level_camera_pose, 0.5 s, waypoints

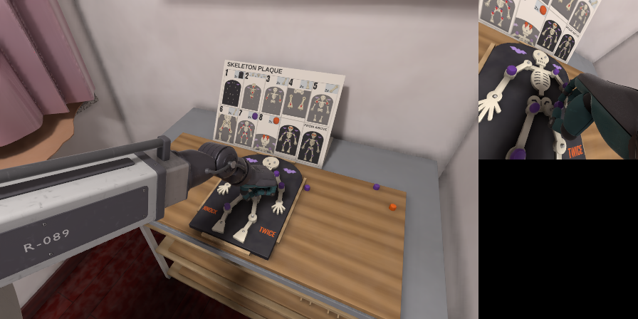R 18 561 486, 1 100 -1, 83 0 56, 0, tips 18 34 104, 18 64 105, 7 34 81, -9 30 74, -17 32 66. Base. Camera 1382, -4 66 75, 100 6 0
R504640372501600499583500556000t500500500i500500500m500500500r500500500l500500500 B500500500

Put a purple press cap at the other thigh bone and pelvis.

R503641372500600499583500556000r500500499l501500500
